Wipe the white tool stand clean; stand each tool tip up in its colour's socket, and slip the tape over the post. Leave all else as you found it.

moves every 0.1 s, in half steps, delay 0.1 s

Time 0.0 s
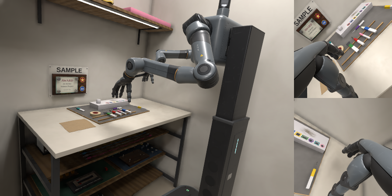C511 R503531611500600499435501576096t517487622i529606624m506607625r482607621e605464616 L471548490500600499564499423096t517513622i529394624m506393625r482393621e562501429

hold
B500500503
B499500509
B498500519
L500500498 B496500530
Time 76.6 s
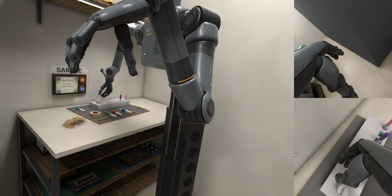C511 R409568594446580475537549579025t517526623i525567624m506567625r487540567e459439567 L482500336500600500589500546096t517513622i529394623m506393625r482393621e542525377

R442488457501500470500e484522499
R433490435506500464500 Le500500500
R420492410514502455500
R409492398524504453500
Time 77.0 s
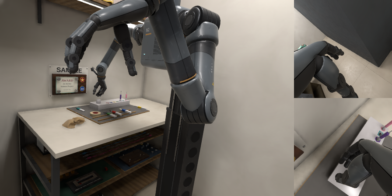C511 R399567586462589474544542579025t517526623i525567624m506568625r487540567e457442567 L482500336500600500589500546096t517513622i529394623m506393625r482393621e543524376

R421502408526508461500
R440514417526510467500
R457520432523508473500
R473526449517506481500
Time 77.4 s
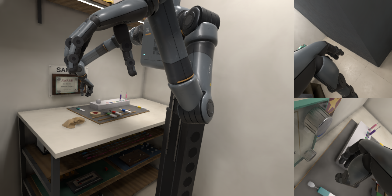C511 R384567567491599492557512582025t517526623i525567624m506568625r487540567e444463560 L481500336500600500589500546096t517513622i529394623m506393625r482393621e542525377

R487530471
R493526484
R498516496500500500500
hold
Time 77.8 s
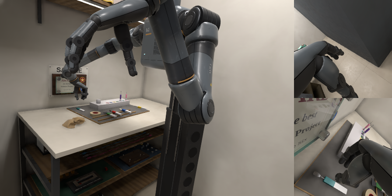C511 R380572559500600499559501581025t517526623i525567624m506568625r487540567e436473551 L482500335500600500589500546096t517513622i529394623m506393625r482393621e542525377

hold
hold
R500510496
R496522492
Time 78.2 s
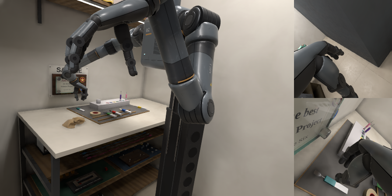C511 R380573560500600500559501581025t517526623i525567624m506568625r487540567e436474550 L482500336500600500589500546096t517513622i529394623m506393625r482393621e542525377

R493536486502502500500
R491544484
R493544486
R496538492
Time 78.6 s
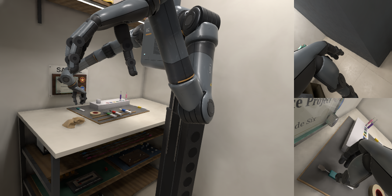C511 R379582557500600500560500580025t517526623i525567624m506568625r487540567e434480545 L482500336500600500589500546096t517513622i529394623m506393625r482393621e542525377

R500530498
R500526500
R500520500
R500512500
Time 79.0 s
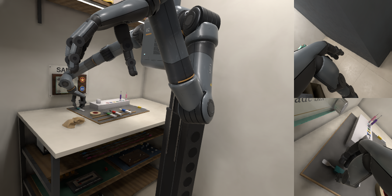C511 R378588556500600500560500580025t517526623i525567624m506568625r487540567e433486540 L482500336500600500589500546096t517513622i529394623m506393625r482393621e542525377

R500506500
hold
hold
hold
hold
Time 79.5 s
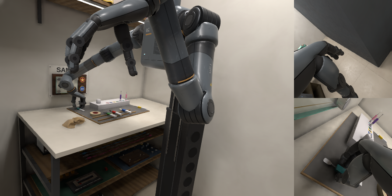C511 R378589556500600500560500580025t517526623i525567624m506568625r487540567e433487538 L482500336500600500589500546096t517513622i529394623m506393625r482393621e542525377

R500502500
R500506500
R500506500
R500500500
hold
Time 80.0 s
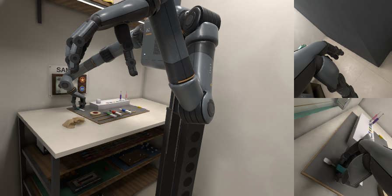C511 R378590556499600500560500580025t517526623i525567624m506568625r487540567e433487538 L482500335500600500589500546096t517513622i529394623m506393625r482393621e542525377

hold
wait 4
Rt501500500
Rt501503500i500498500m500497500
Rt500505500i500496500m500495500
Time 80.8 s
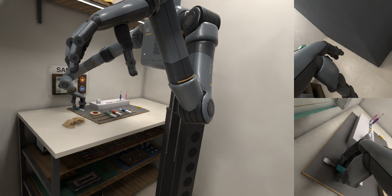C511 R378590556500600500560500580025t516526623i525567624m506568625r487540567e433487538 L482500336500600500589500546096t517513622i529394623m506393625r482393621e542525377

Rm500495500
Rt500504500i500496500m500495500
Rt500504500i500496500m500495500
Rt500504500i500496500m500495500
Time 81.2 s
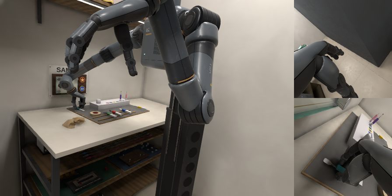C511 R378590556500600500560500580016t517530624i525563624m506562625r487540567e433487538 L482500336500600500589500546096t517513622i529394623m506393625r482393621e542525377

Rt501500500i500496500m500500499
Ri500496500
Rt501507499i500499500m500496499
Rt501512497i500498499m500494499r500500497
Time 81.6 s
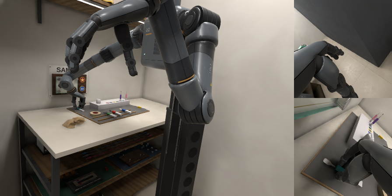C511 R378589556500600500560500580014t517529624i525559625m506561624r487540567e433487538 L482500336500600500589500546096t517513622i529394623m506393625r482393621e542525377

Rt501516496i500496498m500492498
Ri500495498m500493497r500500497
Rt501515496i500494498m500492497r500500497
Rr500500497
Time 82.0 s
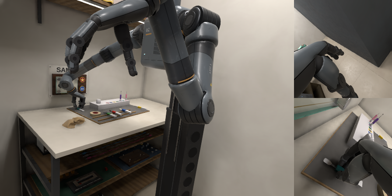C511 R378589556500600500560500580011t517532624i525560624m506559625r487540564e433487538 L482500336500600500589500546096t517513622i529394623m506393625r482393621e542525377

Rr500500497
hold
Rr500501497
hold
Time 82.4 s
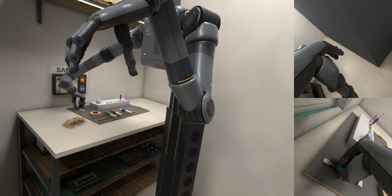C511 R378589556500600500560500580011t517532624i525560624m506559625r487540560e433487538 L482500336500600500589500546096t517513622i529394623m506393625r482393621e542525377

hold
R502494500r500501499
R502486500
R502470502498502502500
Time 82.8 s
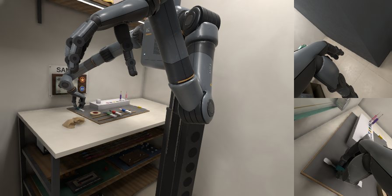C511 R378589556500600500560500580011t517532624i525560624m506559625r487542558e433487538 L482500336500600500589500546096t517513622i529394623m506393625r482393621e542525377

R506454504494502502500t501514496m500491496r500501499
R526446509484504509500
R549448512473504517500
R575458516463506528500
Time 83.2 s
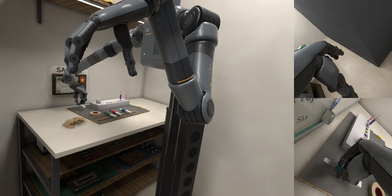C511 R382579557495600493561509578011t517532624i525560624m506559625r486543557e436478549 L481500335500600500589500546096t517513622i529394623m506393625r482393621e542525377

R593468515456508534500
R601476515458506538500
R595482515466504542500
R587490526478506543500
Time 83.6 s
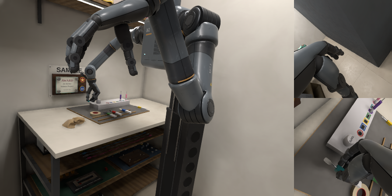C511 R400573560469589467558546568011t517532624i525560624m506559625r486543557e453454567 L482500336500600500589500546096t517513622i529394623m506393625r482393621e542525377

R578492538488508545500
R573492555502510546500
R571490567516514549500
R575486568526516549500
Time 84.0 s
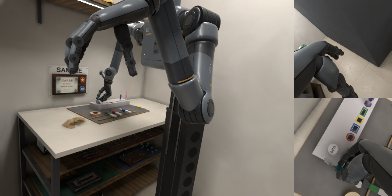C511 R416570569440572466543565563011t517532624i525560624m506559625r486543557e458437566 L482500335500600500589500546096t517513622i529394623m506393625r482393621e542525377

R580480574538520546500
R586478580548524542500
R592478582554528537500
R594480582560532533500
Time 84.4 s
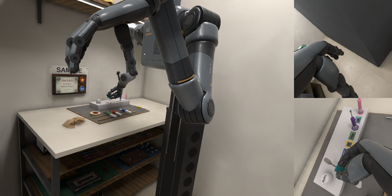C511 R432566586416554496534557575011t517532624i525560624m506559625r486543557e461439568 L482500335500600500589500546096t517513622i529394623m506393625r482393621e542525377

R592484582563534529500
R588486580563534525500
R582486576563536523500
R571486569561534521500
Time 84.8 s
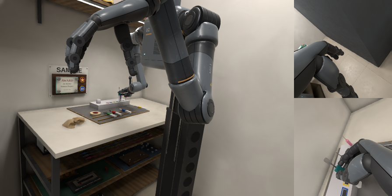C511 R451561604412530536544528585011t517532624i525560624m506559625r486543557e469456574 L482500336500600500589500546096t517513622i529394623m506393625r482393621e542525377

R559490561555530519500
R535496552543522514500
R506502546528516509500
R480508539514508503500
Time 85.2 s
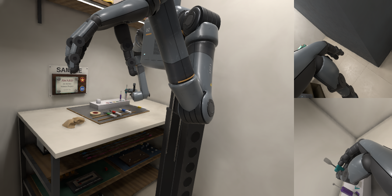C511 R461558618419503558558504581011t517532624i525560624m506559625r486543557e477473575 L482500336500600500589500546096t517513622i529394623m506393625r482393621e542525377

R468514532
R471512521
R481508513
hold
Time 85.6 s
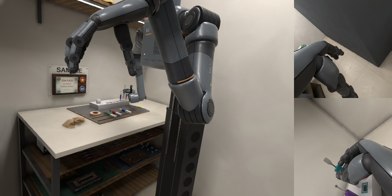C511 R455561624420499560560501580011t517532624i525560624m506559625r486543557e477477574 L482500336500600500589500546096t517513622i529394623m506393625r482393621e542525377

hold
hold
Rm500490495
hold
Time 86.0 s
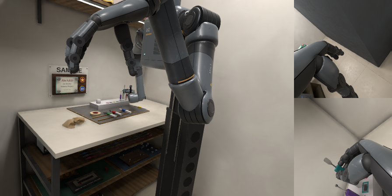C511 R455561624420500560560501580011t517532624i525560624m506559625r486543557e477478574 L482500336500600500589500546096t517513622i529394623m506393625r482393621e542525377

R498504500502502498500
R498508498504504496500
R500510498504504496500
R500508498504504496500
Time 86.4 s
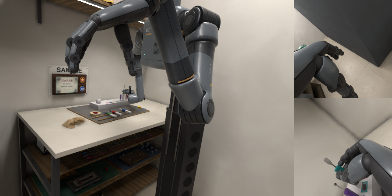C511 R455562624421500562562499579011t517532624i525560624m506558625r486543557e477479574 L482500336500600500589500546096t517513622i529394623m506393625r482393621e542525377

R500508498
R500510500
R500510500
R500508500
